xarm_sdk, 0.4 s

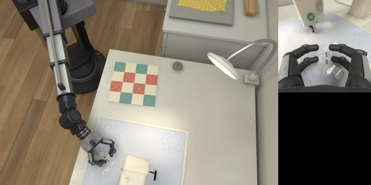R 989 -182 34, 84 18 -50, 21 -98 0, 22, tips 18 -20 129, 18 18 128, -18 25 130, -18 -25 130. Camera 1199 -146 1060, -36 23 -91, 56 83 -1
arm.set_servo_cartesian([989.4, -181.6, 34.0, 179.6, -59.7, 12.5])
arm.set_gripper_position(149)
arm.move_thumb(18.4, -20.5, 128.7)
arm.move_index(18.4, 17.7, 127.6)
arm.move_middle(-18.4, 24.7, 129.9)
arm.move_ring(-18.4, -24.6, 130.0)

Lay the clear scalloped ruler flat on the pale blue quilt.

arm.set_servo_cartesian([994.4, -185.1, 22.1, 180.0, -56.7, 11.9])
arm.set_gripper_position(147)
arm.move_thumb(18.4, -21.2, 128.6)
arm.move_index(18.4, 17.8, 127.8)
arm.move_middle(-18.4, 17.6, 127.5)
arm.move_ring(-18.4, -16.9, 126.9)
